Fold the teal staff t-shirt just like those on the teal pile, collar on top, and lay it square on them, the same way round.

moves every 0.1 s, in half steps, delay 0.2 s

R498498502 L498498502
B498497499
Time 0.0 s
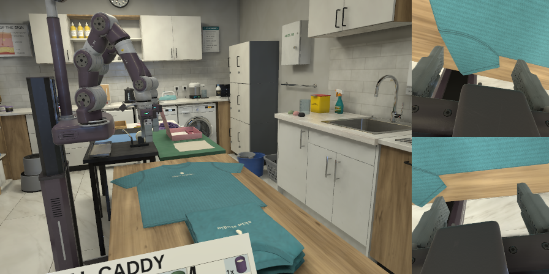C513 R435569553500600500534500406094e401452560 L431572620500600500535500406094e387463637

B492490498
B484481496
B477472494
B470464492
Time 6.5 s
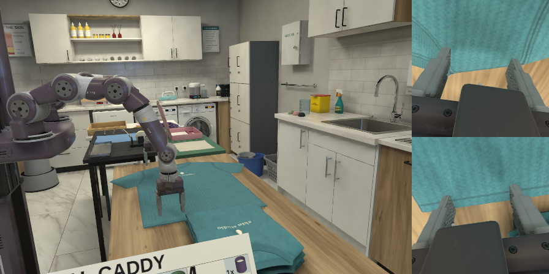C513 R464628500500600500596500528075e425513500 L422628646500600500404500472077e389512627

R498496500 L498496500
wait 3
R498500500 L498500500
R498502500 L498502500
R498506498 L498506500
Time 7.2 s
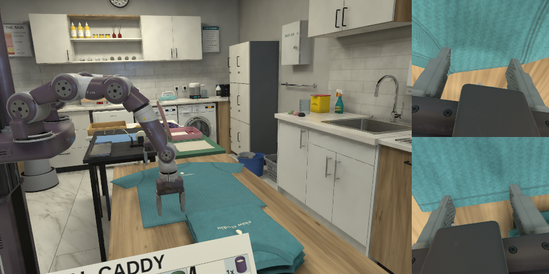C513 R464628500500600500596500528075e425513500 L422628646500600500404500472077e389511627

R500510498 L496510501
R500512498502500500500 L495512503
R500514498 L495514503
R501514496 L496516501
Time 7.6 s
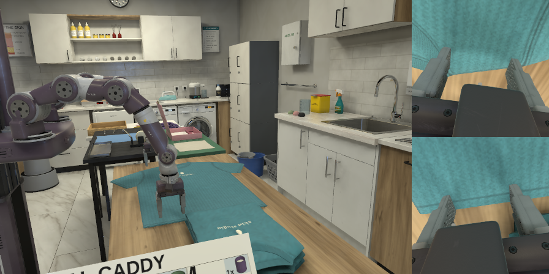C513 R465630500500600500596500528075e425515500 L422630646500600500404500472077e389513627

R501514496 L496514501502502500500
R500512498 L495512503
R500510498 L496512501
R498508498 L496508501
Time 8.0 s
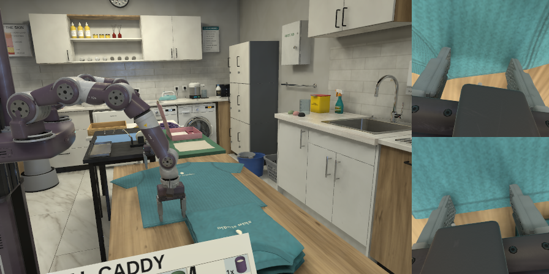C513 R465633499500600501596500528075e426518499 L421633647500600500404500473077e389516628

R498504500
L498500500
hold
hold
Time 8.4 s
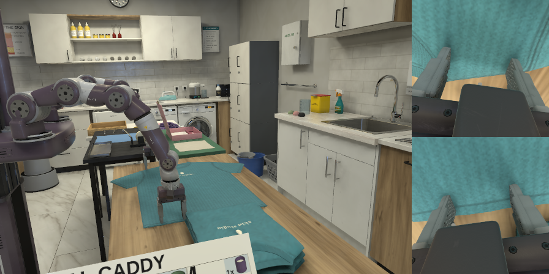C513 R465635499500600500596500528075e426520499 L421635647500600500404500473077e389518628

hold
R498502500 L498500500
R498504500 L498504500
R498506500 L498506500
L500504500
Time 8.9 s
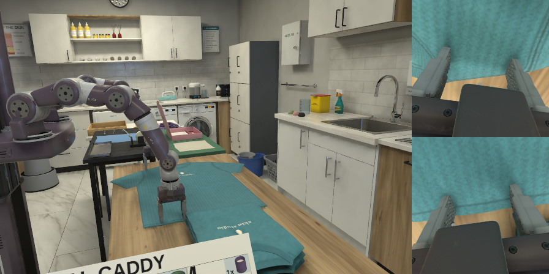C513 R465635499500600500596500528075e426520499 L421636647500600500404500473077e389518628

L500502500500500500497
hold
hold
hold
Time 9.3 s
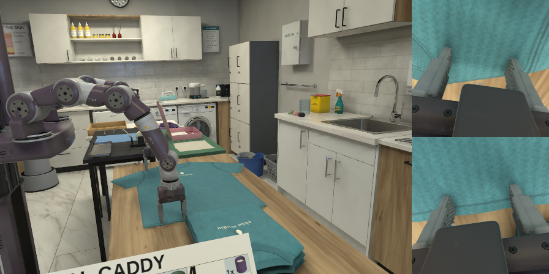C513 R465635499500600500596500528075e426520499 L421636647500600500404500473074e389520628

hold
hold
R498506500500498500497 L498502498
R498506500500498500493 L498504498500500500495
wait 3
R498506500502500502495 L498504500500500500494
